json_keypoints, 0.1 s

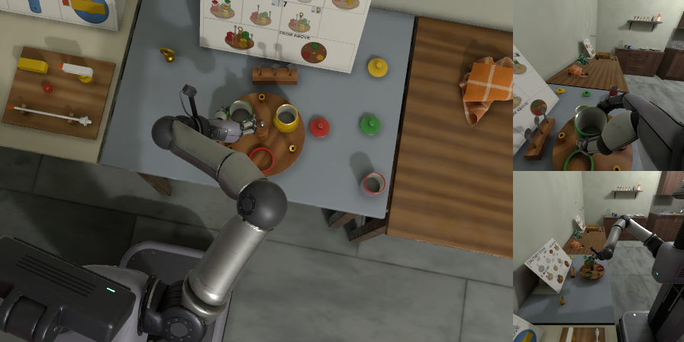R 521 -172 192, 68 -18 -72, -25 -97 0, 48, tips 13 8 105, 20 69 105, 6 68 105, -8 36 47. Base. Camera 159 -289 1411, 19 4 -98, 20 -98 0
{"arm": {"points": [440.2, -150.5, 278.2, 529.9, -139.2, 192.2, 512.7, -204.9, 192.5], "thumb": [12.9, 7.9, 104.7], "index": [19.8, 68.5, 105.3], "middle": [5.5, 68.3, 105.0], "ring": [-8.2, 35.7, 47.2]}, "base": [0.0, 0.0, 0.000]}

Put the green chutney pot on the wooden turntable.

{"arm": {"points": [458.5, -139.0, 247.1, 546.5, -134.3, 161.4, 533.6, -185.6, 161.6], "thumb": [13.8, 25.8, 102.7], "index": [19.1, 59.9, 104.5], "middle": [5.3, 58.7, 103.2], "ring": [-8.2, 35.8, 47.2]}, "base": [0.1, 0.0, 0.000]}
